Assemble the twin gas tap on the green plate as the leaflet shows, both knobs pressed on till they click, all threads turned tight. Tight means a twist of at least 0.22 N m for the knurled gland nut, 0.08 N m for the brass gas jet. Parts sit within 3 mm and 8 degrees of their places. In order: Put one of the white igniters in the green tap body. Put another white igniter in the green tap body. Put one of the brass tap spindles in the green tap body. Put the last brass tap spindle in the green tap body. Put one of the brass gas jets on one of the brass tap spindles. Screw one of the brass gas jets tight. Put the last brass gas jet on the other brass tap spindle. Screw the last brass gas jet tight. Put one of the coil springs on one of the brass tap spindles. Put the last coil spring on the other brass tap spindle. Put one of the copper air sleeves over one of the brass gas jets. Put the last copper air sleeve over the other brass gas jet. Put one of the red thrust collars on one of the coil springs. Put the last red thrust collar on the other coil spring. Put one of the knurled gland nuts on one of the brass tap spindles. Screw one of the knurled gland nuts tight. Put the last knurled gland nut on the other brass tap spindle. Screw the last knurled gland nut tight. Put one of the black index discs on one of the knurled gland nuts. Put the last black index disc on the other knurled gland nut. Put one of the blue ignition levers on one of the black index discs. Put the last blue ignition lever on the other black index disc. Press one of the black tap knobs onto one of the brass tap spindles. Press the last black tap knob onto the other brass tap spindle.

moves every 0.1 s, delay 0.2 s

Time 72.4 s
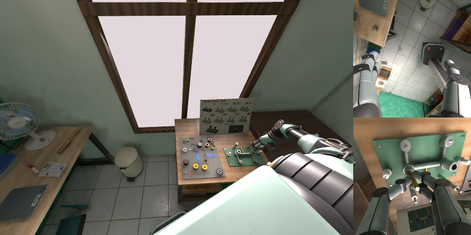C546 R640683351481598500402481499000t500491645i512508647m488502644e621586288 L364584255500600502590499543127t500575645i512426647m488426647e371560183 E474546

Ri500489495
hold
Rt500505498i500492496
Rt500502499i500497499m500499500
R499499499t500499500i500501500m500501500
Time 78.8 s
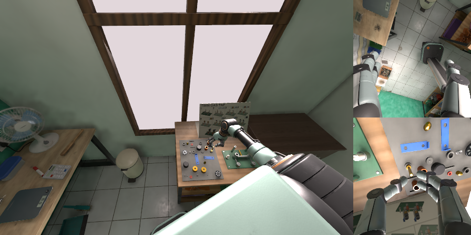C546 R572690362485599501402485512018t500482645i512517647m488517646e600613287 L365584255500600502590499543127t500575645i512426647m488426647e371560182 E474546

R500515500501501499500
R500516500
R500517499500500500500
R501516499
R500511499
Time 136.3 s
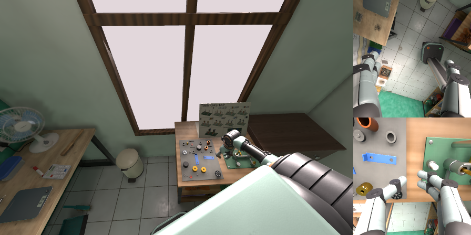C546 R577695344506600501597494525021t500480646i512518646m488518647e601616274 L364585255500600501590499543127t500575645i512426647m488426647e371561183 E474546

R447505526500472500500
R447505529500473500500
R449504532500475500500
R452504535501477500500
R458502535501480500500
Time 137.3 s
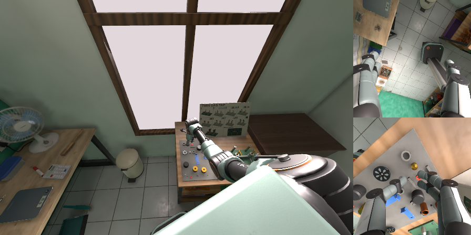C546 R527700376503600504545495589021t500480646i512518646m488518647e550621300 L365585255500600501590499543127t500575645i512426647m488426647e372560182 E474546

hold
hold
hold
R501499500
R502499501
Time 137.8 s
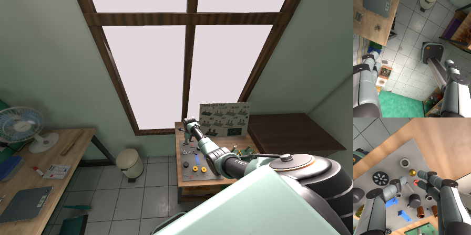C546 R525700377503600505544494590021t500480646i512518646m488518647e549620301 L365584255500600502590499543127t500575645i512426647m488426647e371560182 E474546

hold
R502499500
hold
hold
hold
R500506499
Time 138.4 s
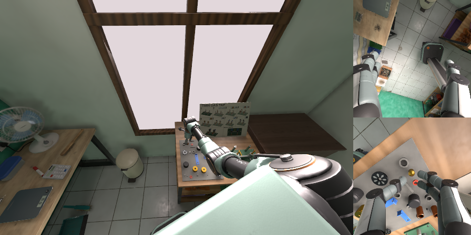C546 R526700378503600505544494590021t500480646i512518646m488518647e549620302 L365584255500600502590499543127t500575645i512426647m488426647e371560182 E474546

R500513498
R500517498
R500517499
R500512499
R500507499
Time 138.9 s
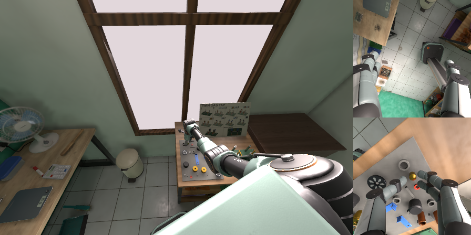C546 R525707377503600505544494590021t500480646i512518646m488518647e547618304 L365584255500600502590499543127t500575645i512426647m488426647e372560182 E474546

R501503499
hold
hold
Rt500504500i500496500m500495500
Rt500505500m500494500
R501501499501501500500i500495500
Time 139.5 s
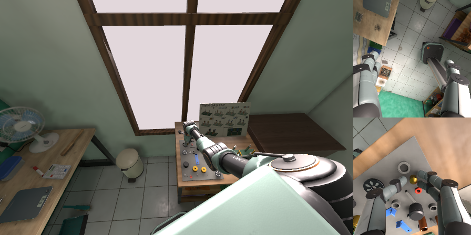C546 R525708377503600505544494590020t500481645i512518646m488518647e546617305 L365585255500600502590499543127t500575645i512426647m488426647e372560182 E474546

Rt500505500i500495500m500494500
Rt500506500i500495500m500494500
R502501501i500495500m500494499
Rt500507499i500495500m500494499
Rt500502499i500498500
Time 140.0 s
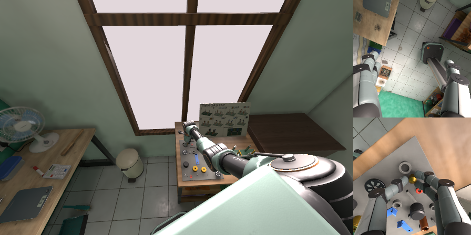C546 R525708377503600505545494589010t500484646i512512647m488510647e546618305 L365585255500600502590499543127t500575645i512426647m488426647e372560183 E474546

Rt500508497i500497499m500496499
Rt500513495i500494497m500493497
Rt500517493i500491496m500491496
R502499500
R502495500i500490496m500491496
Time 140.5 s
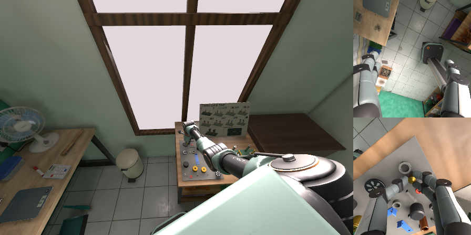C546 R525708377503600505545494589005t500486646i512510647m488507647e546618305 L365585255500600502590499543127t500575645i512426647m488426647e372560183 E474546

R501490500
R501486499t500512495
R501483498
R501482499
R501486499
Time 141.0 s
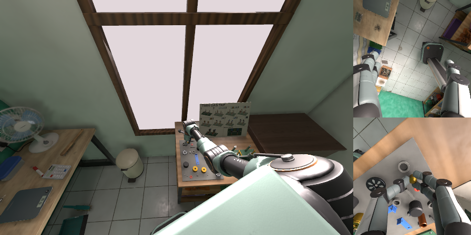C546 R525704377503600506545494589003t500487645i512510647m488506647e548620302 L365584255500600502590499543127t500575645i512426647m488426647e371560182 E474546

R501490500
R502495500
hold
hold
hold
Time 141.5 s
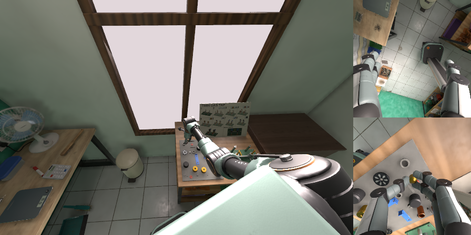C546 R525699377503600506545494589003t500487645i512510647m488506647e549621301 L365585255500600501590499543127t500575645i512426647m488426647e372560182 E474546

hold
hold
R501499498
Ri500489495
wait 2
R507498495500491500500
R514495490500482501500
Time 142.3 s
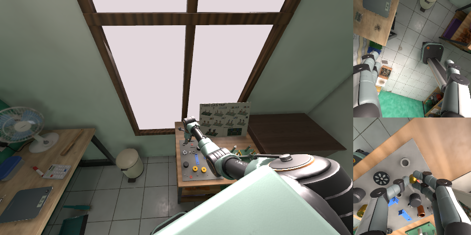C546 R525699377503600506545494589003t500487645i512509646m488506647e550621301 L365584255500600502590499543127t500575645i512426647m488426647e372560182 E474546

R525492483500473501500
R534491477500465501500
R539491475499462500500
R539491476499461500500
R539492476499459501500
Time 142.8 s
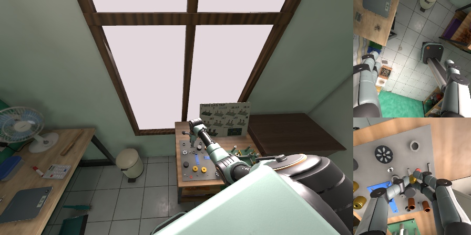C546 R537696369499600506500494600003t500487645i512509646m488506647e566626290 L365584255500600502590499543127t500575645i512426647m488426647e372560182 E474546

R536493478499460501500
R536494479499460500500
R536494479499460500500
R536494479499460500500
R537495479499459500500
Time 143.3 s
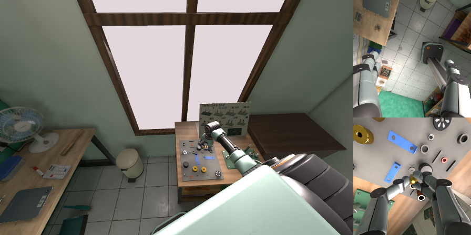C546 R557692356496600503431495572003t500487645i512509646m488506647e591621281 L365585255500600502590499543127t500575645i512426647m488426647e371560182 E474546

R537495479500459500500
R537496480500460500500
R537497481499460500500
R537497481499460500500
R539498481499459500500
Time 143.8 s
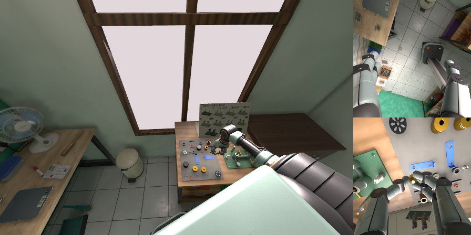C546 R577689346496600499400496504003t500487645i512509646m488506647e612606277 L365584255500600502590499543127t500575645i512426647m488426647e371560183 E474546

R539500482499460500500
R541502483500460500500
R542504485500460500500
R540508489500462499500
R535511493500467499500
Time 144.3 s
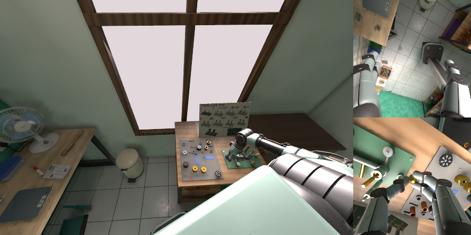C546 R598690336498600495425496434003t500487645i512509646m488506647e625586278 L365584255500600502590499543127t500575645i512426647m488426647e371560183 E474546

R526513498500475500500
R516512502500483500500
R506507502500491499500
R502502500
hold
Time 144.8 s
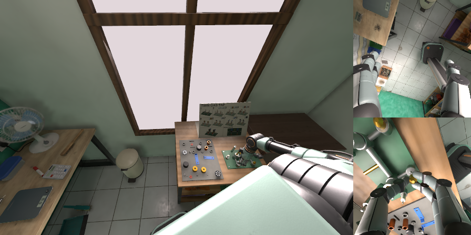C546 R612696335501600495464496407003t500487645i512509646m488506647e624589276 L364584255500600502590499543127t500575645i512426647m488426647e371560183 E474546

R500499499501500500500
hold
hold
hold
hold
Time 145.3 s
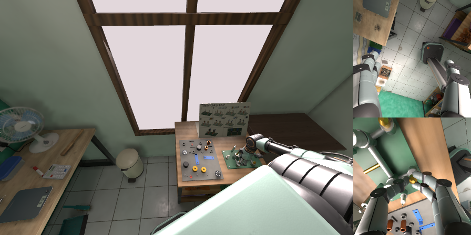C546 R612696335502600495465496406003t500487645i512509646m488506647e624589276 L365584255500600502590499543127t500575645i512426647m488426647e371560183 E474546

hold
Ri500488495m500491496
hold
R500499499
hold
R500499499
R500501499
R500505498500500501500
R501507497
R501505498
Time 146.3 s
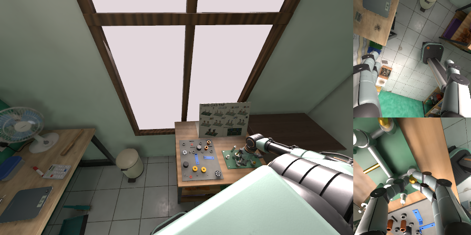C546 R612697335502600495465496406003t500487645i512509646m488506646e623591275 L364584255500600502590499543127t500575645i512426647m488426647e371560183 E474546

R500504500
R500504500
R500504499
hold
hold
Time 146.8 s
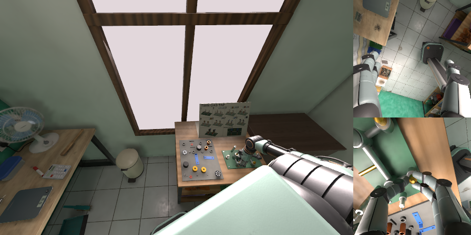C546 R612700334501600495465496406003t500487645i512509646m488506646e622594274 L364585255500600502590499543127t500575645i512426647m488426647e371560183 E474546

hold
R500498499
R500499499
R500500499
R500500499
hold
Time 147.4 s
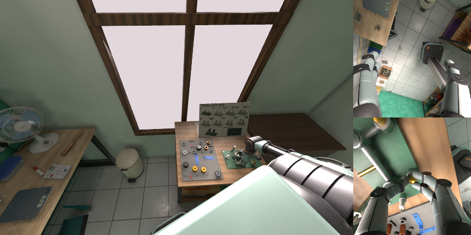C546 R612701334501600495465496406003t500487646i512509646m488506646e621595274 L364584255500600502590499543127t500575645i512426647m488426647e371560182 E474546

hold
R501500499500520500500
R501500499500541500500
R501500498500552500500
R501500498500556500500
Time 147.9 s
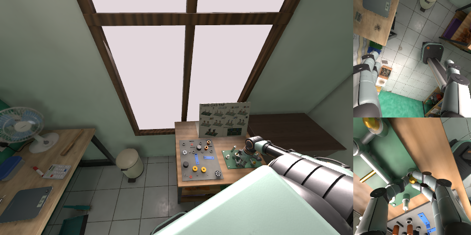C546 R612701334500600495447496415003t500487645i512509646m488506646e621595274 L364585255500600502590499543127t500575645i512426647m488426647e371560183 E474546

R501500498500557500500
R501500498500557500500
R500500498500557500500
R500500498500556500500
R500500498500555500500
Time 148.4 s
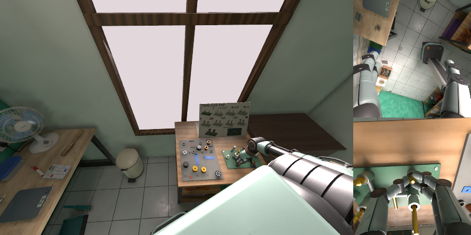C546 R613701334496600497400496504003t500487646i512509646m488506646e622593274 L364585255500600502590499543127t500575645i512426647m488426647e371561183 E474546

R500500498500554500500
R499499498501554500500
R499499498501554500500
R499500499500552501500
R499500499500551501500
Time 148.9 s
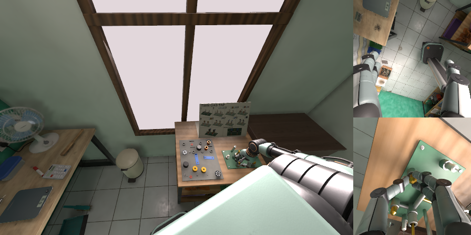C546 R613701334497600503462496592003t500487646i512509646m488506646e624590273 L364585255500600502590499543127t500575645i512426647m488426647e371561183 E474546

R499499499500552500500
R499499499500552500500
R499500500500552500500t500511496i500488494
R499500500500553500500
R499499500501553500500
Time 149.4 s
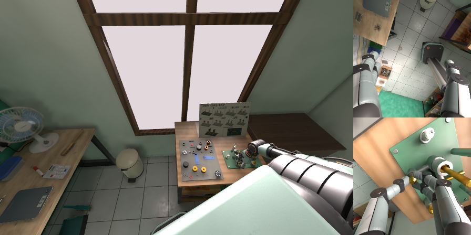C546 R612701334500600504556497583003t500487646i512508646m488506646e624590272 L364585255500600502590499543127t500575645i512426647m488426647e371561183 E474546

R499499500501554500500
R499500500500555500500
R500499500500557500500
R500499500500557500500
R500500501500557500500
